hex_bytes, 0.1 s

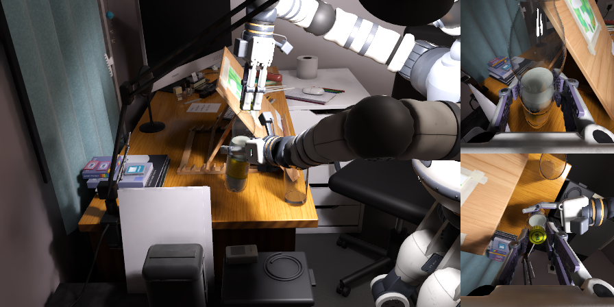R 27 322 895, -17 98 -6, 33 0 -94, 30. L -3 448 899, -55 32 77, 83 17 53, 54. Camera 608, -2 46 89, 100 5 0

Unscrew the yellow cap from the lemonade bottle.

8008008007FD8027EBA3B80080080080080080098D
